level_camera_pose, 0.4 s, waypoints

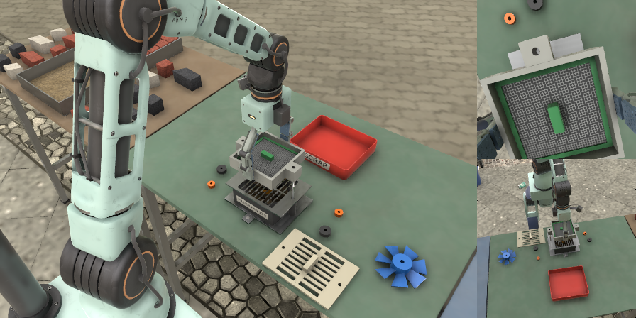R 28 668 716, 0 100 0, 66 0 75, 123. Base. Camera 812, -4 68 73, 100 6 0
R507667429500600500566500575123 B500500500

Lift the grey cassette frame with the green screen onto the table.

R502654437500600500566500575115
